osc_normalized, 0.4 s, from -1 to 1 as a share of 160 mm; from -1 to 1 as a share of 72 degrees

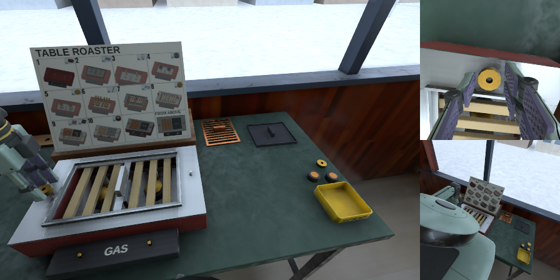R 563 333 110, 0 1 -100, 99 14 0, 38. Base. Camera 239 -15 477, 75 -13 -65, -17 -99 0

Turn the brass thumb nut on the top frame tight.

[-0.002, 0.002, 0.000, -0.002, -0.001, 0.690, 0.37, 0.000, 0.000, 0.000]
